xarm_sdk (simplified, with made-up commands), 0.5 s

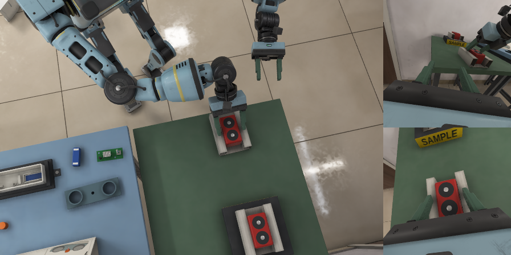R 680 7 60, 60 -27 -75, -41 -91 0, 72. L 614 237 44, 78 -63 -8, -63 -78 -1, 60. Camera 885 -313 1227, -24 18 -95, 62 78 0
right.set_servo_cartesian([679.9, 7.1, 60.1, -179.7, -41.2, -24.5])
right.set_gripper_position(559)
left.set_servo_cartesian([614.4, 237.0, 43.9, -173.0, -85.1, -45.9])
left.set_gripper_position(460)

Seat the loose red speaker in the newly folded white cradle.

right.set_servo_cartesian([679.4, 7.6, 101.0, -179.6, -41.1, -24.5])
